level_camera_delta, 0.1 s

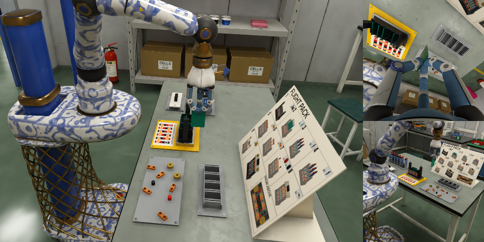R 76 445 797, 1 100 1, -7 1 -100, 0, tips 0 -9 146, 5 4 146, -5 4 146. Base. Camera 658, 2 53 85, 100 -4 0

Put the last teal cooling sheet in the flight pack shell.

R487486556502500501509t500515491i482489486m519489486 B500500500
